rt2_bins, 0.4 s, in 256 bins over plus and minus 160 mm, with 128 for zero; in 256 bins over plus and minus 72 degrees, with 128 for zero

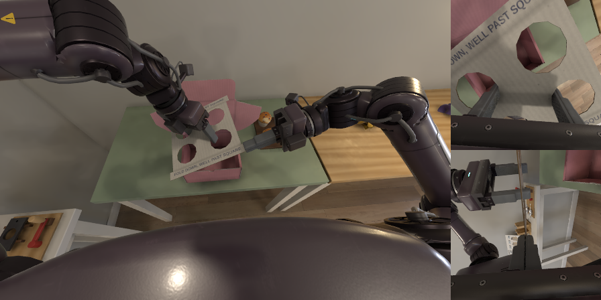R 318 -83 349, -13 93 -35, 4 -35 -94, 0. L 396 34 305, 4 -34 -94, -54 -80 27, 75. Base. Head -6 57. Camera 124 -8 645, 53 -5 -84, -10 -100 0

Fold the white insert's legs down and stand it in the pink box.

0 129 127 125 131 97 140 255 128 128 128 128 128 128 104 128 128 128 128 128
